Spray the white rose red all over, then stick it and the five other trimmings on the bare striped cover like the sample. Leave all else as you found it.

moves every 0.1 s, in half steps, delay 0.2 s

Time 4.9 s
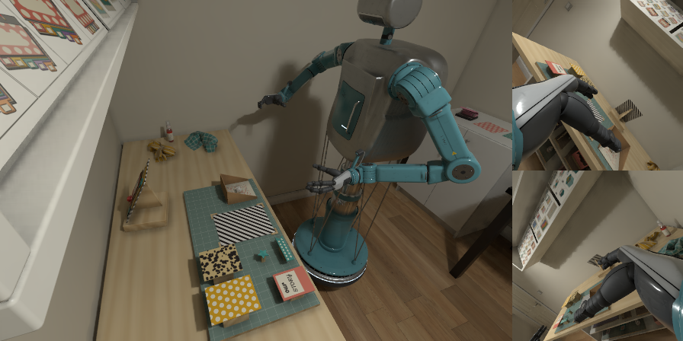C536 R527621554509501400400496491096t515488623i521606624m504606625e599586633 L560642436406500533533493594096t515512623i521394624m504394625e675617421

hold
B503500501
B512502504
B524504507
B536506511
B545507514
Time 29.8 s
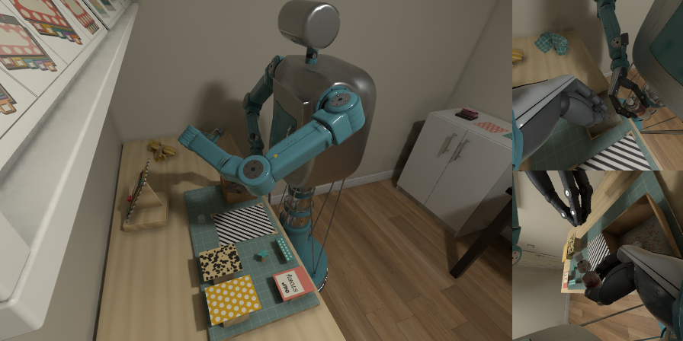C536 R515664456552492415434558453025t515526624i521566625m505566625e508630576 L488647455571570487519463409000t516460625i523449626m506449625e509610390

L555528512501500492500t501485494i498508497m499507496
R500500500 L531520502t500493497i499505498m500504498
Lt500498499i500502499m500501499
hold
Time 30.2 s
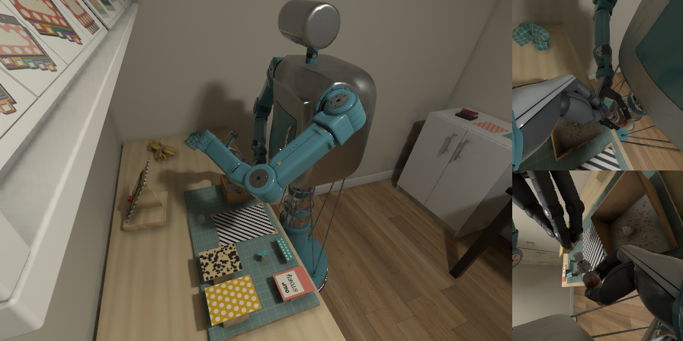C536 R518668457553489416436561452025t515526624i521566625m505566625e515633575 L500652459575564486516462409000t515457624i523450626m506451625e513616389

R500500500
hold
hold
L498510495496498501500
L499520489493498502500
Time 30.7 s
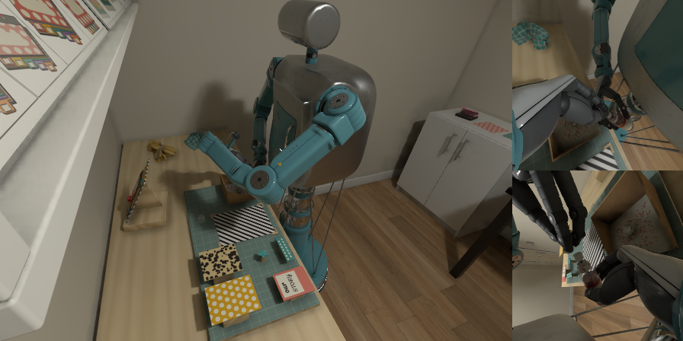C536 R518668457553489416436561453025t515526624i521566625m505566625e515633575 L501652459575564486516462409000t515459624i524450625m506450625e514616389

L504520489494498500500
R500500500 L510516495
L513512498
L516512497
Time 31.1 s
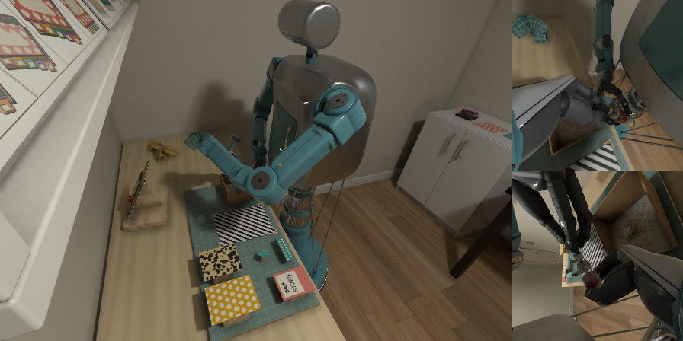C536 R518668457553489416436561452025t515526624i521566625m504566625e515633575 L501656457575564485517459411000t515459624i524450625m506450625e514617388

L516514497
L514514496
L505504498
L496496499
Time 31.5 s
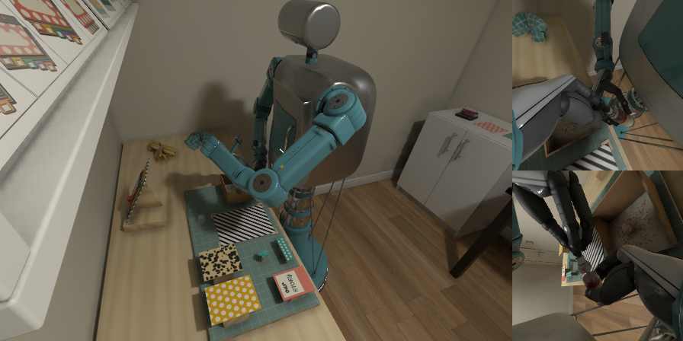C536 R519669457553489416437561452025t514526624i520566625m504566625e515633575 L503657457575564485518459411000t515459624i524451625m506450625e516618387

L489490501
L489490502
L497498501
L507506498
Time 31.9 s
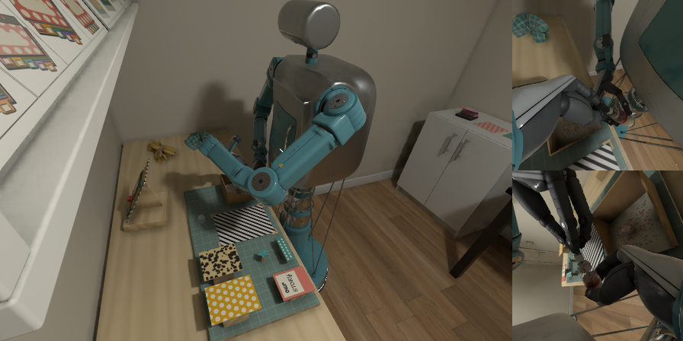C536 R518668457553489416436561452025t515526624i520566625m504566625e515633575 L501656457575564485517458411000t515459624i524450625m506450625e514617389

L512510496
L514512496
Rt504527491i500484495m500489496 L516514497
L516514497
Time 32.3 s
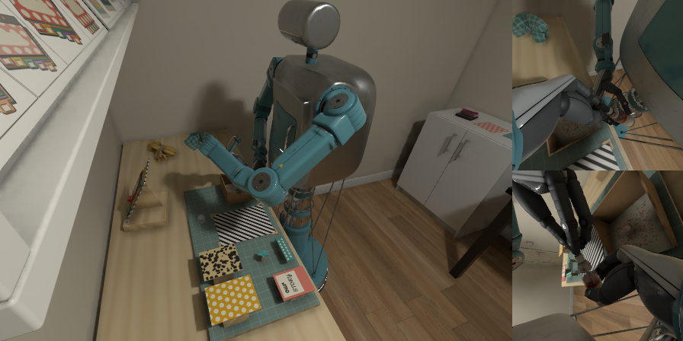C536 R518668457553489416437561452025t515526624i520566625m504566625e515633575 L502657457575564485518459411000t515459624i524451625m506450625e515618388

L505506498
L496496499
L489490501
L489490502
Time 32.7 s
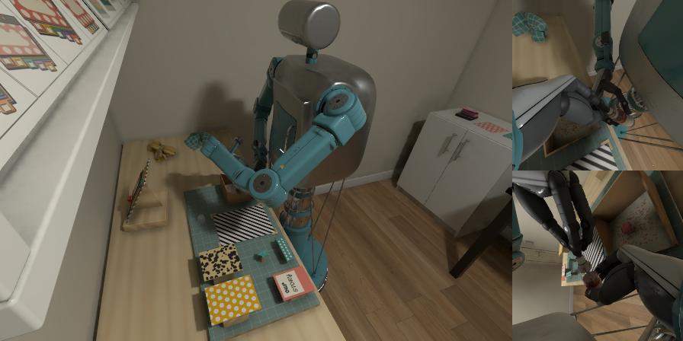C536 R519669457553489416437561452025t515526624i521566625m504566626e515633575 L503657457575564485518459411000t515459624i524451625m506450625e515618388

L496498501
L507506498
L511510498
L516512497
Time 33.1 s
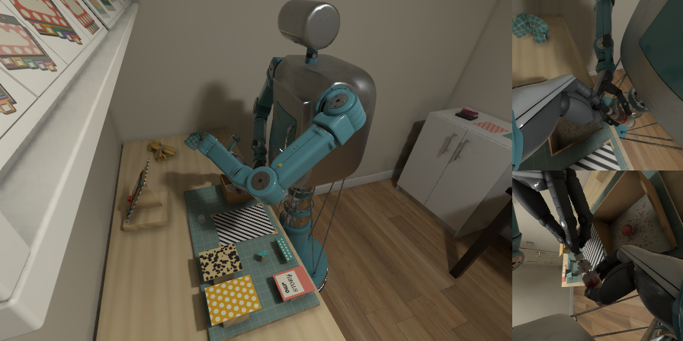C536 R518668457553489416436561452025t516526624i521566625m504566625e515633575 L501656457575564485517459411000t515459624i524450625m506450625e515617388

L516514497
L514514496
L503502497
L489492501
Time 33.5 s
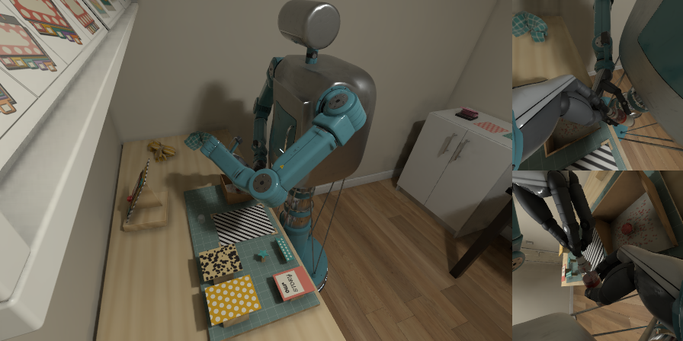C536 R519669457553489416437561452025t515526624i521566625m504566626e515633575 L503657457575564486518459411000t515459624i523451625m506450625e516618388

L480484502
L480484504
L486488504
hold
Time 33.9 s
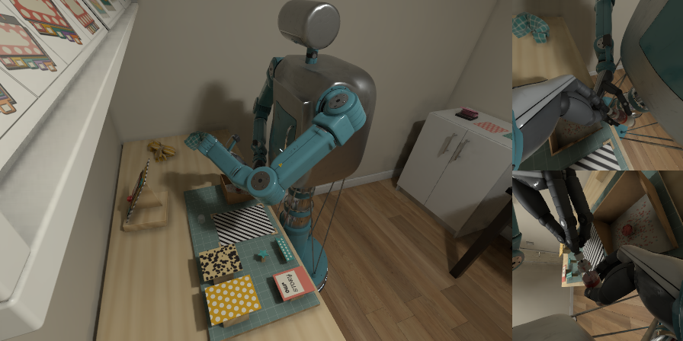C536 R518668457553489416436561453025t516526624i521566625m504566626e515633575 L500655457575564485517458411000t515459624i524450625m506450625e514617389

L498498499
Lt500497499
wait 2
R500498500 L480488495501500504500t500499500i500499500m500499500
R498498499 L460480488503500510500t500510501i502489501m500489501
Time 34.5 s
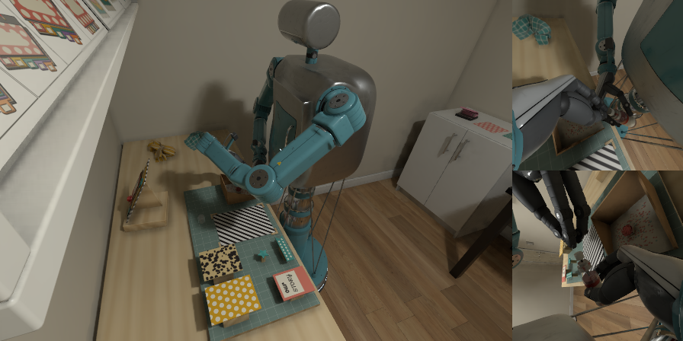C536 R518668457553489416436561453025t516526624i521566625m504566626e515633575 L499654458575564485517458411000t515459624i524450625m506450625e513616390

L448486472506502521500t499521501i501479501m501478502
L448500453507502530500t500524500i500480500m500476500
L450508443507502534500t500516499
R498496499501500503500 L449512440507502534500i499490499m500492499e517486457
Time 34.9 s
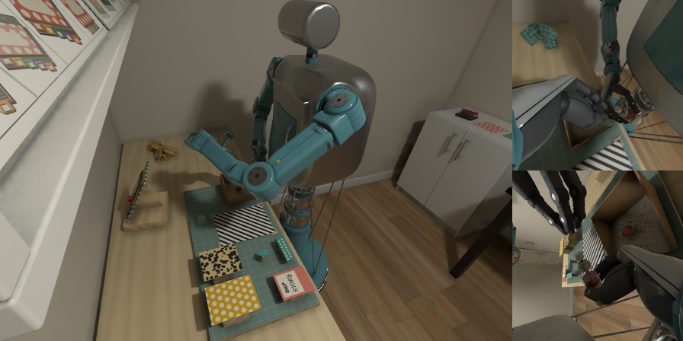C536 R517668457552489416436561453025t516526624i521566625m504566626e514633575 L492651455570570486520462410013t515468625i525440626m507439626e511613389

R482478496502502507500 L449516440507502534500m500497500e519488458
R463458492504504514500 L449522440507502534500t500501500
R445438488506506521500 L450526443508502532500i500499500
R431428487509508524500 L452530443508502532500
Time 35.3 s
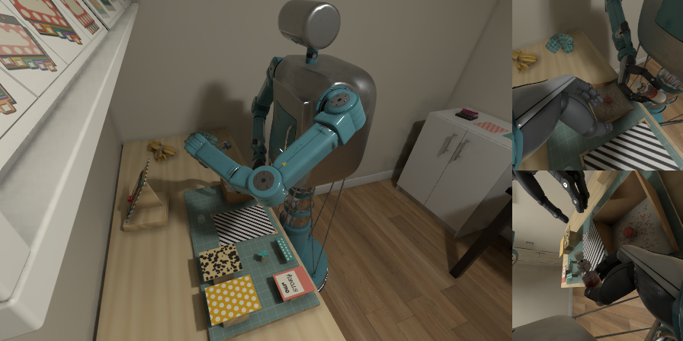C536 R515665456552492415434559454025t516526624i521566625m504566626e505630575 L479655441548587490528474407045t515483624i524423625m507423625e516611378

R422430486512510527500t501527491 L452534443507502534500
R415438484512510532500 L452538443507502534500
R411452482512510534500e438446479 L452538441507502534500
R409468482512510534500 L454540444506502532500
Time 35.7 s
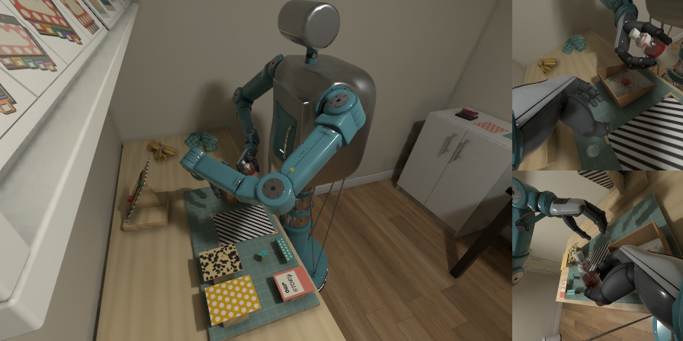C536 R500651453546507412421548463025t516526624i521566625m504566626e483615571 L467662429525597495531487406046t515484624i524423625m507423625e522612373

R410488480512510534500 L461534453506502527500
R410506480511510535500 L470528464505502523500
R410526480512512534500 L482518479502500513500
R412544480512512534500
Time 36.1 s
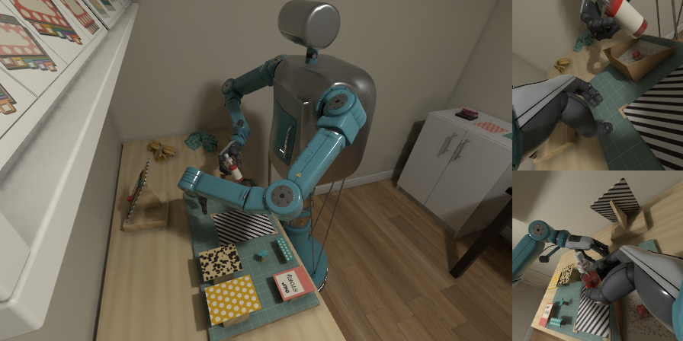C536 R480647449535526410409530472025t516526624i521566625m504566626e474608566 L457670418504600500531498405046t515484624i524423625m507423625e527615371

R417558482511512531500
R425566485511510529500
R439562488509508524500
R455550491507506517500
